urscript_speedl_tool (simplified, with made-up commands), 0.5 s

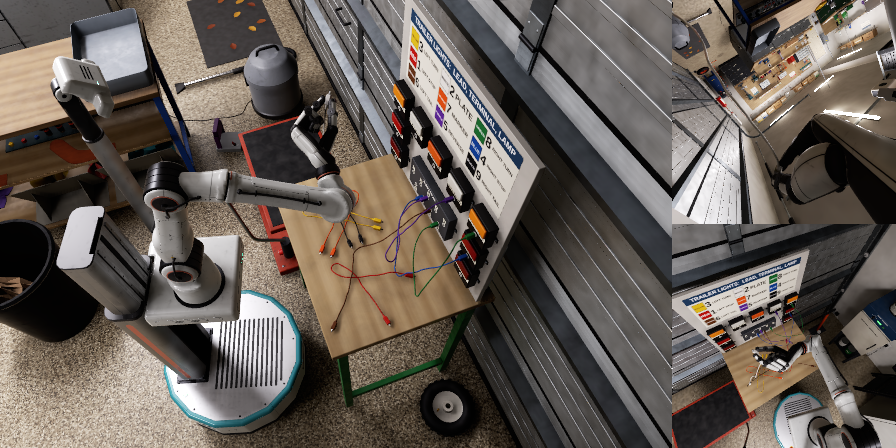R -78 953 986, 37 -37 85, -92 0 40, 0, tips 23 54 177, 22 82 179, 9 65 89, -15 62 79, -31 60 72. Base. Camera 1564, -5 85 53, 100 5 0

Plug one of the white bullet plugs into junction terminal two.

speedl(in_tool([-0.110, -0.033, 0.038, 0.06, -0.10, -0.03]), a=5)
rq_move(255)
set_thumb([-0.002, -0.010, 0.003])
set_index([-0.001, 0.009, 0.004])
set_middle([0.000, 0.000, 0.000])
set_ring([0.000, 0.000, 0.000])
set_little([0.000, 0.000, 0.000])
set_base([0.000, 0.000, 0.000])
